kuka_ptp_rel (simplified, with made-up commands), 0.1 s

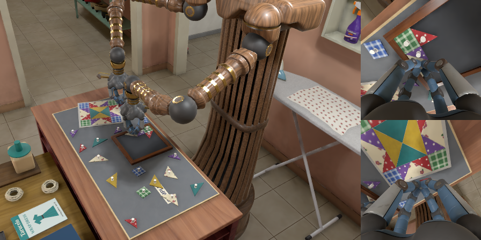R joints 61 94 -123 125 72 -61 -121, 501 -306 955, 0 0 -100, -99 -14 0, 5, tips 0 -11 179, 12 0 178, 0 13 179, -13 0 179. L joints 18 73 -108 105 69 -78 19, 526 -68 921, -1 0 -100, -30 95 1, 5, tips 0 13 179, 12 1 179, 0 -12 179, -12 0 179. Torso joints 468. Base. Camera 1103 1229 2078, -44 -66 -61, -86 51 6

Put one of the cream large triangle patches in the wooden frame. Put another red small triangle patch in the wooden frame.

R: GRIP(0.0)
L: GRIP(0.0)
L: SET_thumb({thumb_x 0.0, thumb_y 4.5, thumb_z 2.0})
L: SET_index({index_x 6.5, index_y 0.0, index_z 3.5})
L: SET_middle({middle_x -0.5, middle_y -6.0, middle_z 3.0})
L: SET_ring({ring_x -5.6, ring_y 0.0, ring_z 3.0})
